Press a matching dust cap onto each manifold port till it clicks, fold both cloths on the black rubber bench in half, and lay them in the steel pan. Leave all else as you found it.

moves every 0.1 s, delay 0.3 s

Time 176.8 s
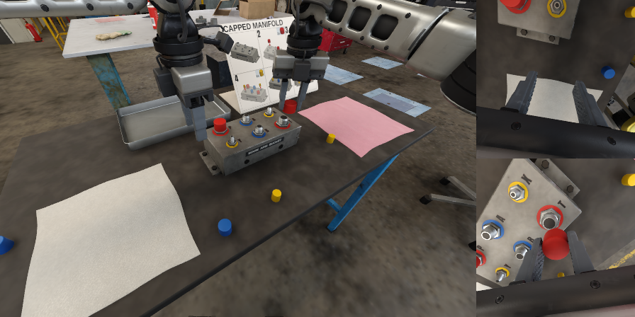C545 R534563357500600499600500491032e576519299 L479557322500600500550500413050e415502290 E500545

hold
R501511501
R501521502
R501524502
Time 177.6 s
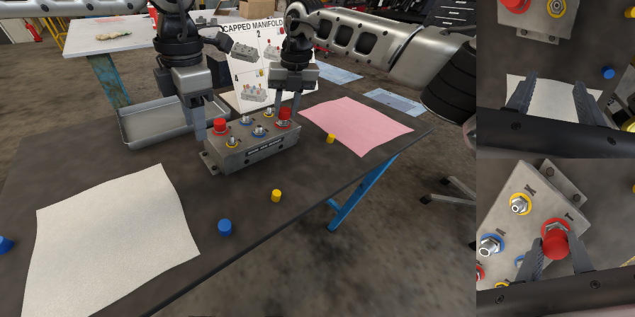C545 R533572360500600500600500491032e573524300 L479557322500600500550500413050e414502290 E500545

R500508500
R500503500
R500498500
R500497500
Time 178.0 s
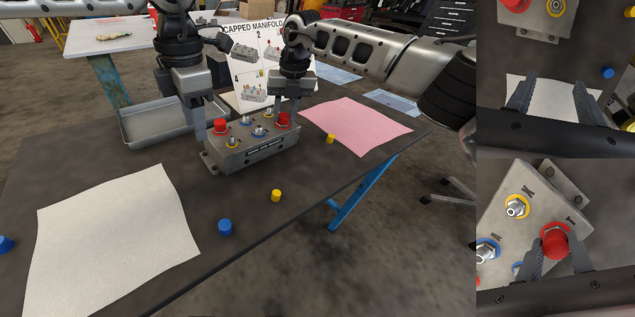C544 R533575360500600500600500491032e573525301 L479557322500600500550500413050e414502290 E500545

hold
hold
hold
R500497500500500500518 L496512498500500500506e496501499
R500495500 L490522495
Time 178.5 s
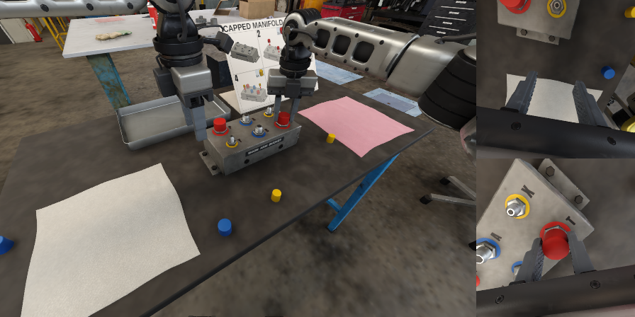C545 R533574360500600500600500492032e573525300 L479556322500600499550500413050e414502290 E500545

R500483500 L473520488
R503475497500502500500 L458512481
R516474486500507500500 L450508477
R530481475500513500500 L450509477
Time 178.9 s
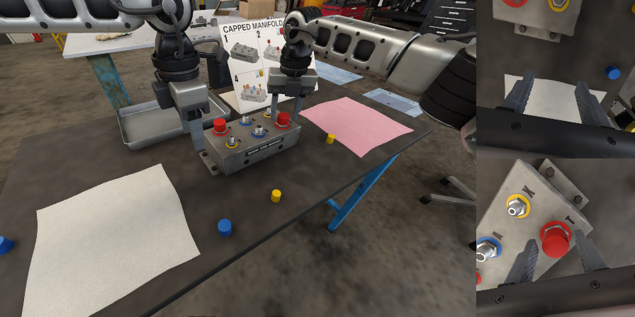C545 R533572360500600500600500492050e573523300 L473563320500600499550500413056e409505288 E500545

R540490468499517500500 L451509477
R543495465499518500500 L450509477e460515458
R543495463499519500500 L449509477e465515455
R543493463499519500500 L450509477
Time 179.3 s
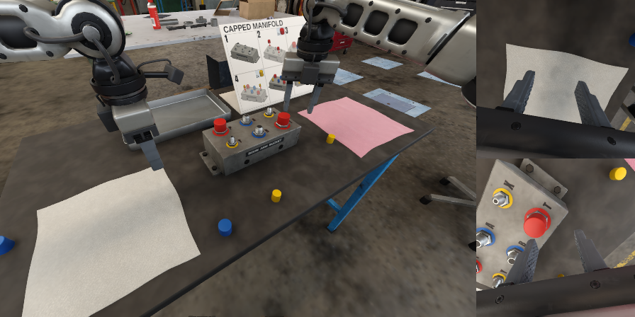C545 R544563351500600500597500475050e587520294 L452567310500600500550500413056e389510274 E500545

R543491464499519500500 L450509477500500501500
R541490466499518500500 L449509477
R534491472499515500500e526497471 L449509477
R525494479499511499500 L449509478
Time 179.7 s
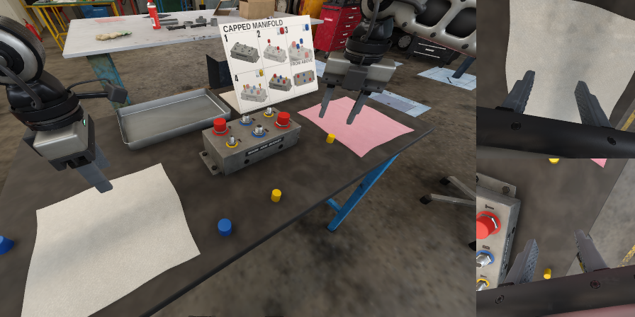C545 R560560338500600500588500453050e603520285 L433570301501600500550500413056e378516259 E500545

R513497488500506500500 L449509478
R504499496500502500500 L449510477
L450509477
L451509478e506523460
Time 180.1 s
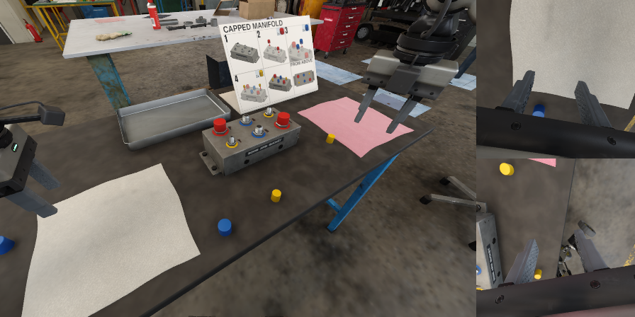C545 R573557327500600500577500436050e616520271 L409575290501600500550500413056e370531231 E500545

L459507482e507519471
L470505487e505509480
L483502494e502501489
Le501501498
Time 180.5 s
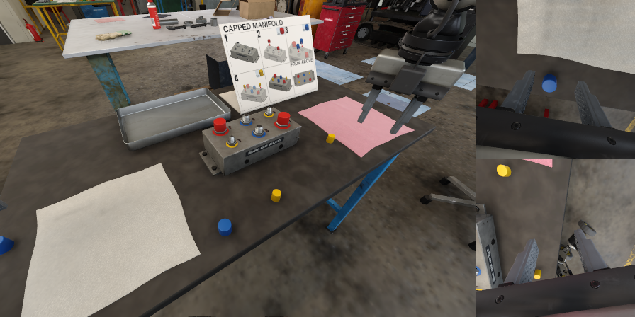C545 R573556327500600500577500436050e616520271 L390579281501600500550500413056e372541213 E500545

hold
L500500500
hold
hold
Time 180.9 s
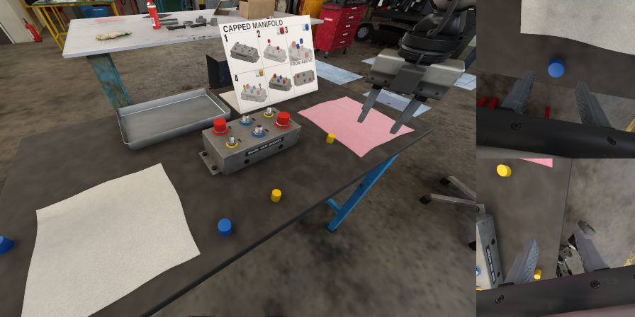C545 R573557327500600500577500436050e616520271 L385579280500600500550500413056e373542210 E500545

L499510500
L499520500
R500500500 L499526499
L500525499
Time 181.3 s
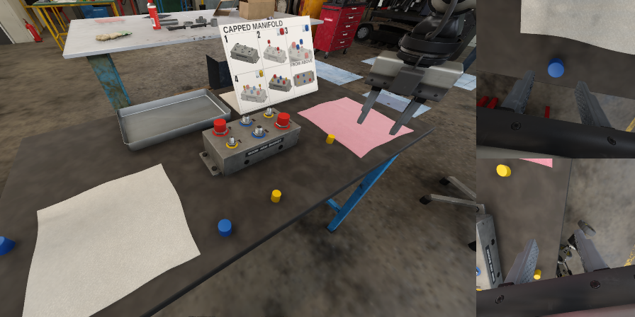C545 R573557326500600500577500436050e616520271 L385581280500600500550500413056e373542210 E500545

L500523500
L500519500
L500511500
hold
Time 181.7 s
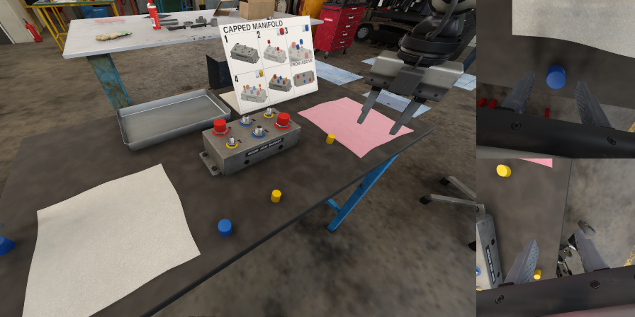C545 R573557326500600500577500436050e616520271 L385592279500600500550500413056e374542208 E500545

hold
L500500500500500500460
L500500500500500500460
L500500500500500500460
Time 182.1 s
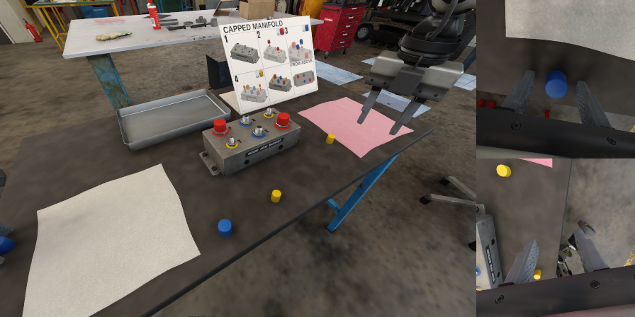C545 R573557326500600500577500436050e616520271 L385595279500600500550500413056e374542208 E500545

L500500500500500500474
L500497500
L500485500e500504502
L503473502
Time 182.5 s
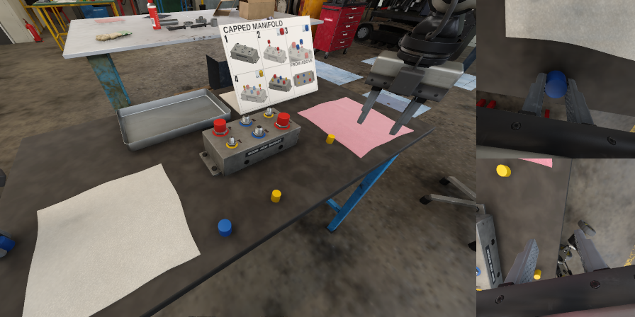C545 R573557326500600500577500436050e616520271 L385595279500600500550500413026e374542208 E500545

L516468509
L530469516
L540477522
L546485525
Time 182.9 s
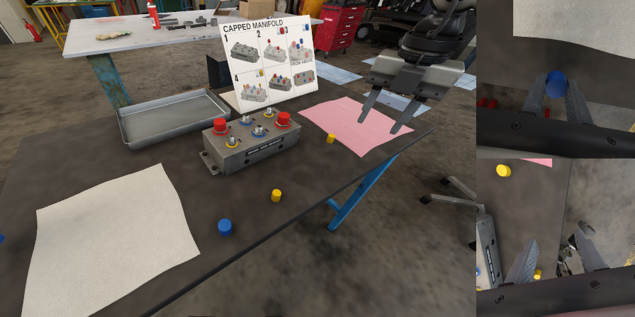C545 R573557326500600500577500436050e616520271 L386586280500600500550500413026e373542209 E500545

L549490526
L550490527
L549490527
L549489527e511471551
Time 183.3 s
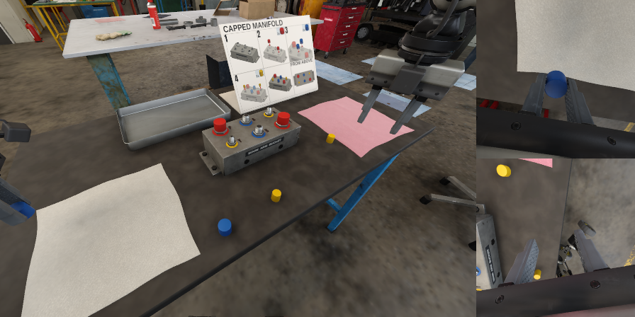C545 R573557326500600500577500436050e616520271 L406577291499600499550500413026e370532230 E500545

L549489526
L549489527
L549490526
L549490527
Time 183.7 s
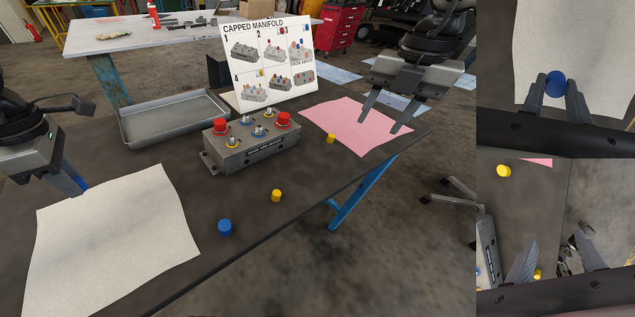C545 R573557326500600500577500436050e616520271 L427572302499600500550500413026e375519253 E500545

L549489527
L549489526e538483539
L548490526e541484535
L548490527e543488532
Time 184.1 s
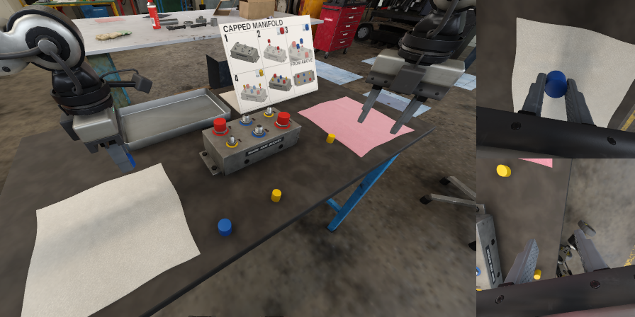C545 R573557326500600500577500436050e616520271 L446568312499600499550500413026e385513269 E500545

L549492527e545493529
L549494526e547495526
L549497527
L549499527
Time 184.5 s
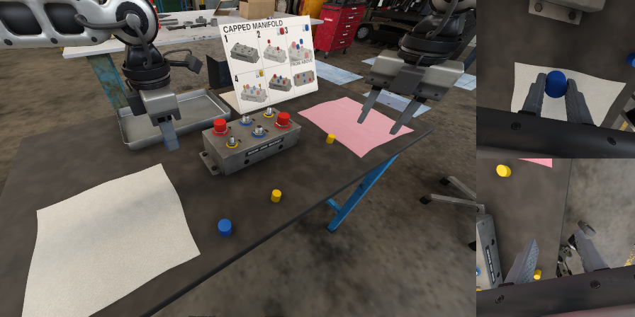C545 R573557326500600500577500436050e616520271 L470564325500600499550500413026e408506288 E500545

L549501527
L549501527
L549501527
L547501527
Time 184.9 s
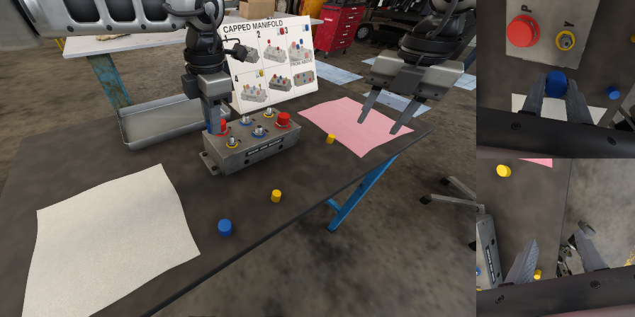C545 R573557326500600500577500436050e616520271 L491563336500600499550499413026e431507297 E500545

L539501523
L528501517
L514500510
hold
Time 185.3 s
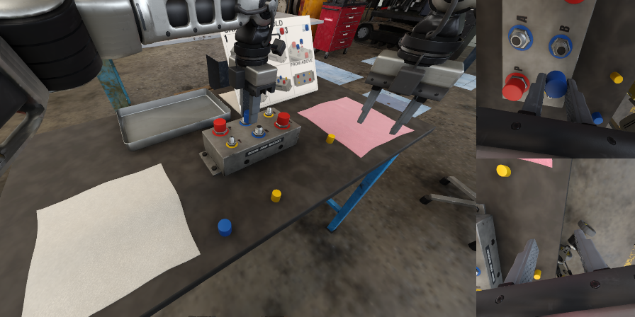C545 R573557326500600500577500436050e616520271 L509564345500600499550499413026e451511299 E500545

hold
hold
hold
hold
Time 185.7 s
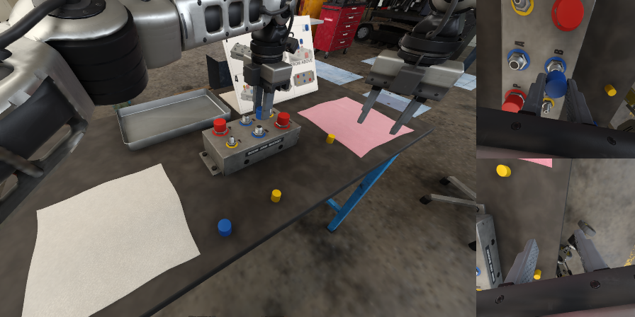C545 R573557326500600500577500436050e616520271 L515564349500600500550500413026e464514298 E500545

L499511499
L499521499
L499524499
L500520500
L500518500
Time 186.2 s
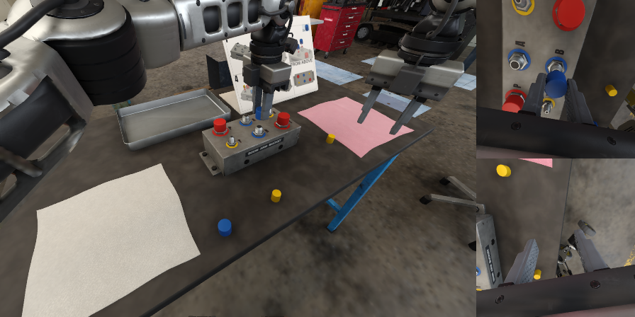C545 R573557326500600500577500436050e616520271 L514565349500600500550500413026e463514298 E500545

L500516500
L500510500
hold
L500503501
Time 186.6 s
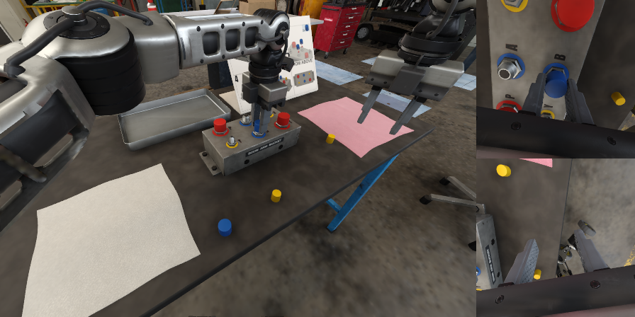C545 R573557327500600500577500436050e616520271 L514574349500600500550500413026e462518300 E500545

L500498501
L500497501
hold
hold
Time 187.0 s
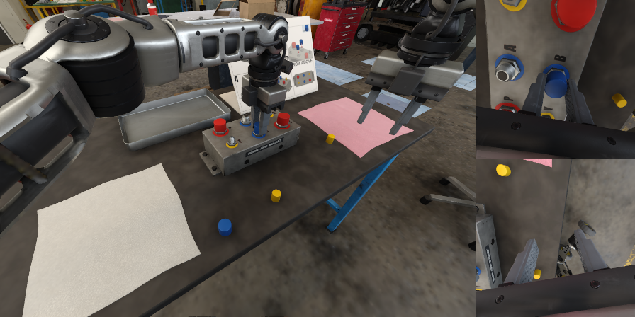C544 R573557327500600500577500436050e616520271 L514575349500600500550500413026e461519300 E500545

hold
R500500491 L500497501500500500518
R500500481 L500495501
R501500473 L500484500
R501500468 L498474497
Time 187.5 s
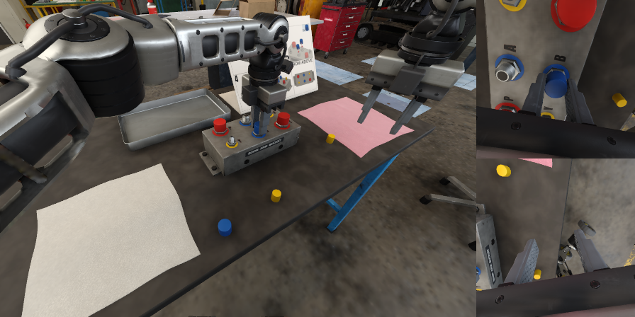C545 R573557326500600500577500436050e616520270 L514575348500600500550500413026e461518300 E500545

R500500471 L484474490500503500500
R500500479 L468480481500507500500
R499500490 L457489476500510499500e439480499
L453496473500511500500
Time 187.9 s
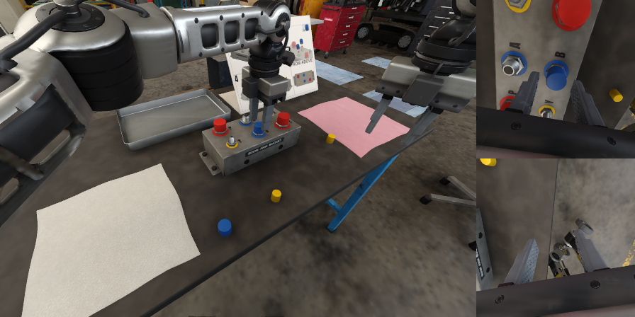C545 R573557316500600501577500436050e620521264 L514569348500600500550500413044e461515299 E500545

L452500472499511500500
L452500472499511500500
L452499471499512500500
L453499471499512500500
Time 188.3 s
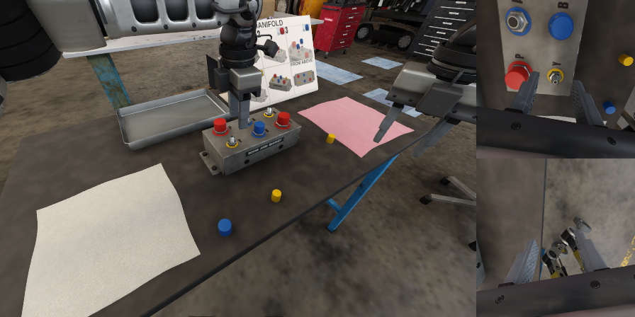C545 R573557310500600500577500436050e622522261 L495563337500600501536501407044e431507297 E500545

L453497472499511501500
L453496472499511501500
L453495472499511500500
L454494473500511500500e459504467
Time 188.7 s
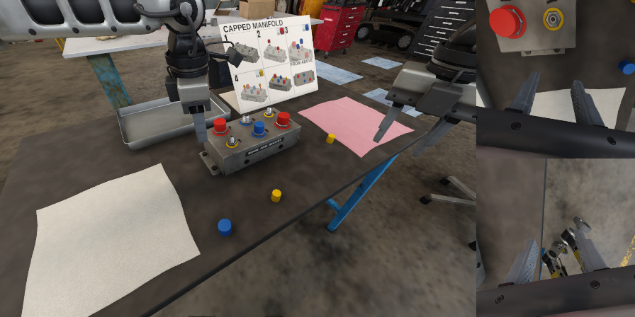C545 R573557310500600500577500436050e622522261 L475562325501600500520500402044e409507289 E500545

L462495478500509501500e468504471
L473496483499507501500e478504478
L485498491e489502488
R500500500
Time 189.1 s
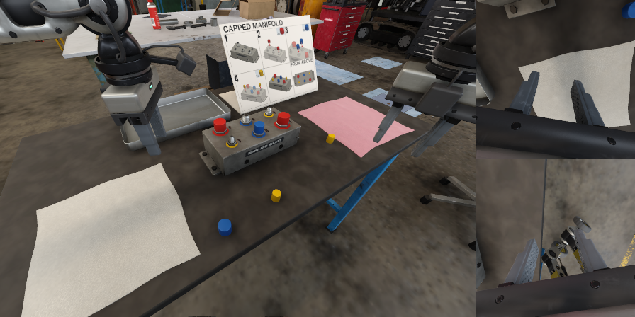C545 R573557310500600500577500436050e622522261 L456560314500600501505501400044e392509276 E500545

hold
hold
B499500504
B497500514
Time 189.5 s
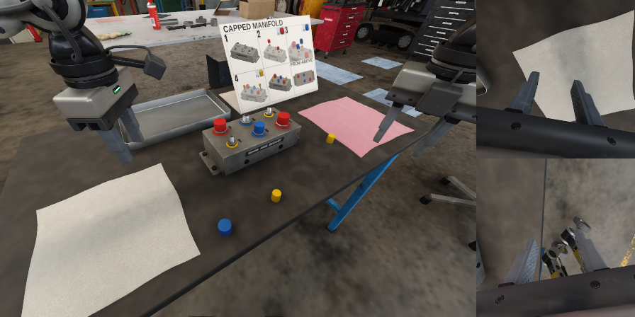C545 R573557310500600500577500436050e622522261 L450559311500600500500500400044e389509273 E500545

B495500528
R499500500 L499500499 B493500542
B491499554
R499500500 B489499564
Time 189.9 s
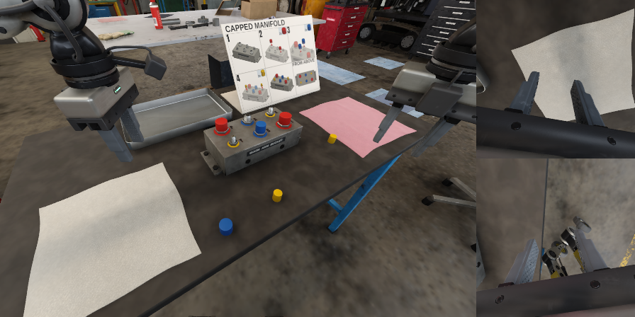C545 R573557310500600500577500436050e622522261 L450559311500600500500500400044e389509273 E500545

R499500500 B488499570
L499500500 B487500573
L499500500 B487499573
B488499570
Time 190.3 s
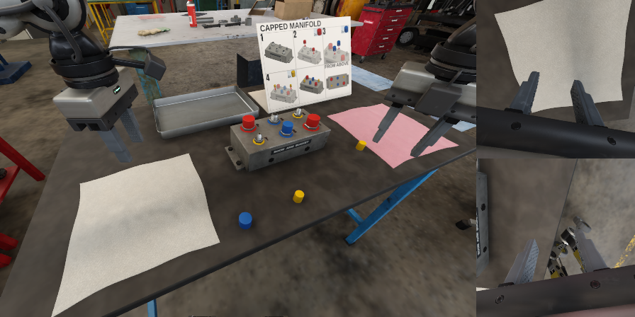C545 R573557310500600500577500436050e620522264 L450559311500600500500500400044e387509269 E500545

B490499563
B491500553
B493500541
R501499500 L501500500 B495500528
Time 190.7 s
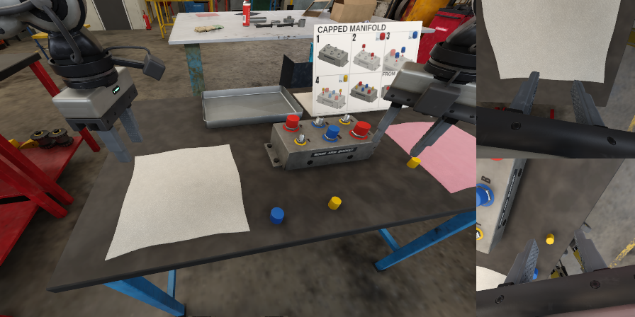C545 R573557311500600500577500436050e622522261 L450559311500600500500500400044e389509273 E500545

B498500513
R502500500 L502500501
hold
hold
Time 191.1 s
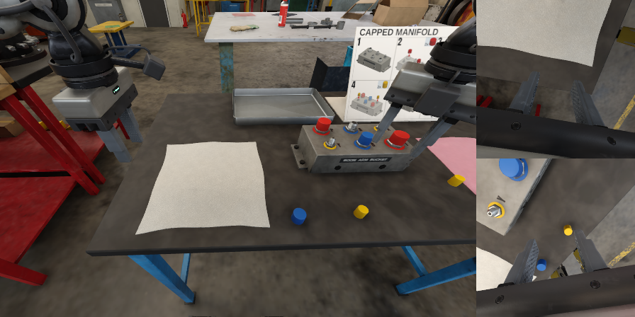C545 R573557311500600500577500436050e622522261 L450559311500600500500500400044e389509273 E500545

hold
R489506495500500500506
R477514490
R465520486
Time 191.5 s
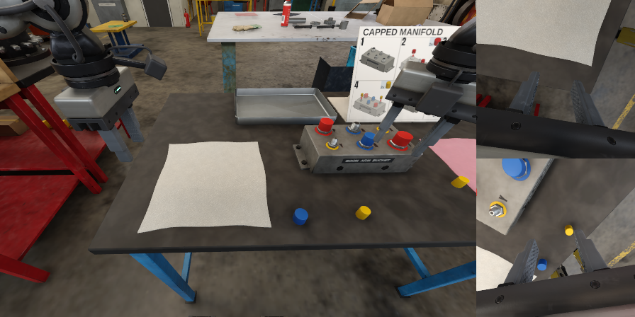C545 R573557310500600500577500436050e622522261 L450559311500600500500500400044e389509273 E500545

R459523484
R456525482
R455526481
R456526481e478501528
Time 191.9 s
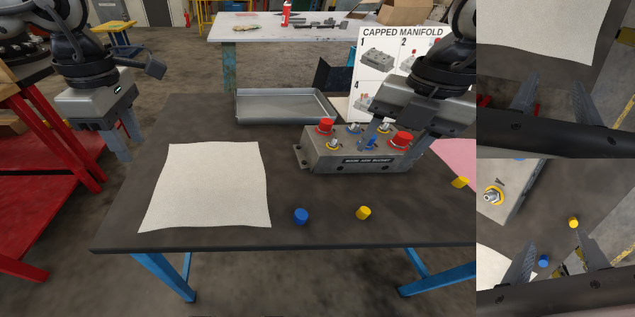C545 R562563306500600500577500436056e619523266 L450559311500600500500500400044e389509273 E500545

R458524482
R465519486
R474515490
R486508494
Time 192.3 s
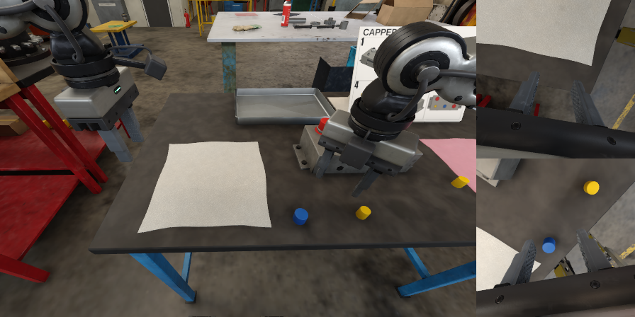C545 R545573299501600500577500436056e613524275 L450559311500600500500500400044e389509273 E500545

hold
hold
hold
hold
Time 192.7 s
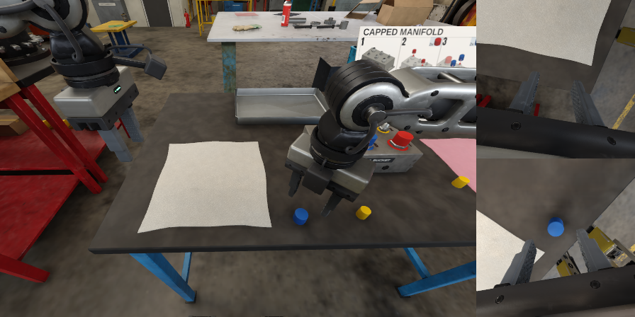C545 R534579294500600500576500436056e605525283 L450559311500600500500500400044e389509273 E500545

R500510500
R500521500
R500526500
R500525500
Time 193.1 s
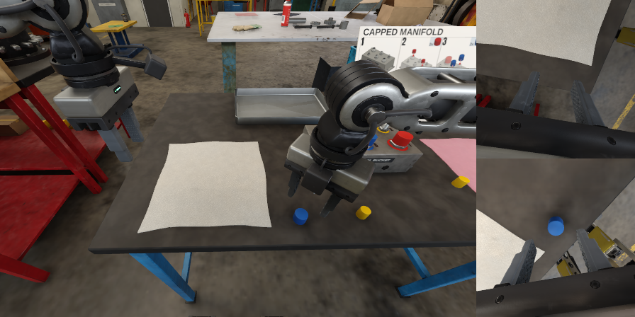C545 R534579294500600500577500436056e605525283 L450559311500600500500500400044e389509273 E500545

R500523500
R500519500
R500511500
hold
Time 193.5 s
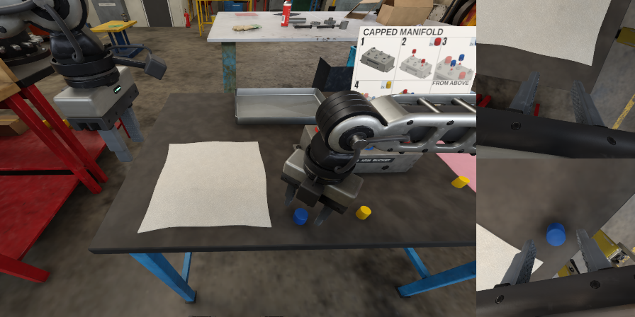C545 R534590294500600500577500436056e605532284 L450559311500600500500500400044e389509273 E500545

hold
R500500500500500500460
R500500500500500500460
R500500500500500500460
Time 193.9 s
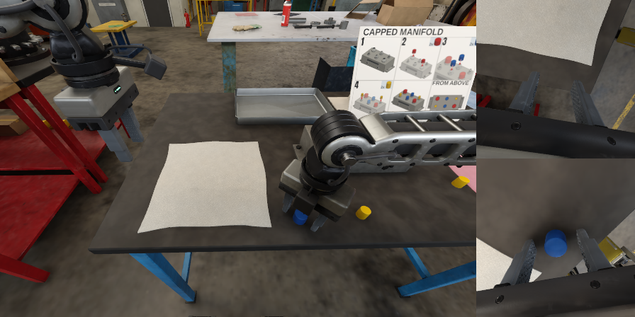C545 R534594294500600500577500436056e605533284 L450559311500600500500500400044e389509273 E500545

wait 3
R500500500500500500460
hold
R500498500
R500487500
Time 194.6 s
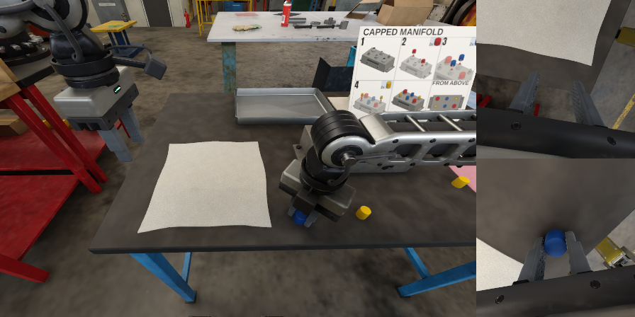C545 R534594294500600500577500436027e605533284 L450559311500600500500500400044e389509273 E500545

R501474502
R507463508e504478495
R513458516
R520460524
R525465529
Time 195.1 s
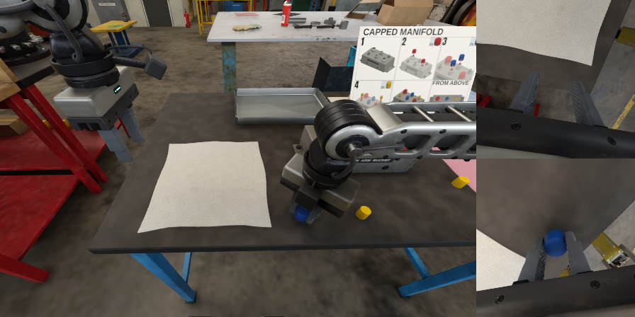C545 R534587295500600500577500436027e606528283 L450559311500600500500500400044e389509273 E500545

R527469533
R528473535
R530481537
R533489539
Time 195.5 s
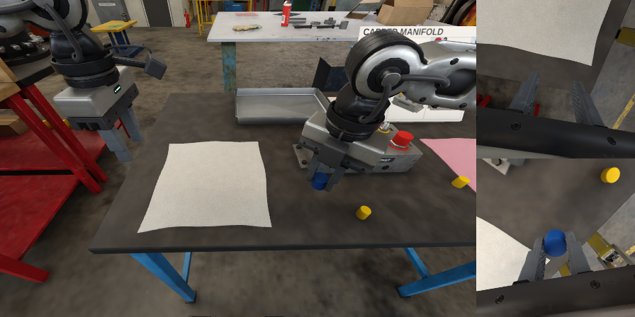C545 R543570306500600500577500436027e610522278 L450559311500600500500500400044e389509273 E500545

R534496541
R534500542
R534501542
R533501541e493497507
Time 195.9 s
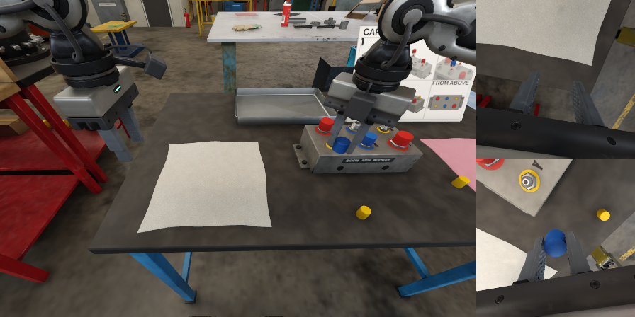C545 R557563322499600500577500436027e611521277 L450559311500600500500500400044e389509273 E500545

R533502541
R532501540
R527502533
R519502524
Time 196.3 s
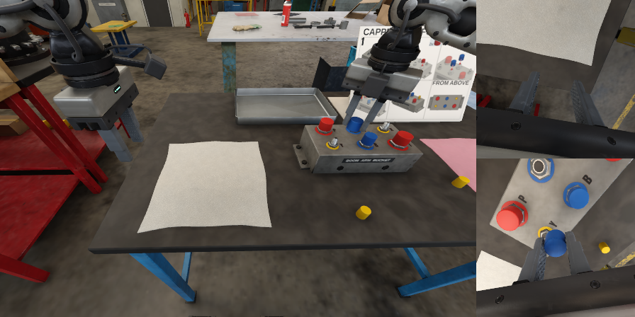C545 R571563339499600499577500436027e608521280 L450559311500600500500500400044e389509273 E500545

R510501513
hold
hold
hold
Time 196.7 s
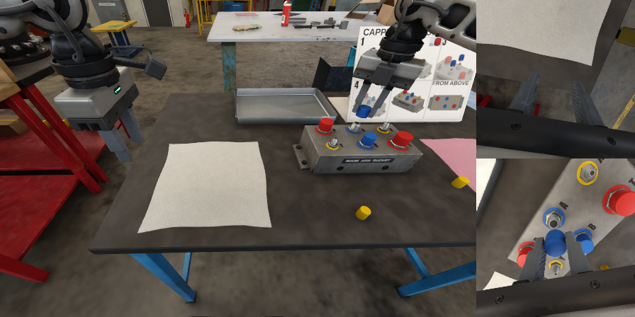C545 R581563352499600500577500436027e603521284 L450559311500600500500500400044e389509273 E500545

R500511501
R500522501
R501524500
R501520500
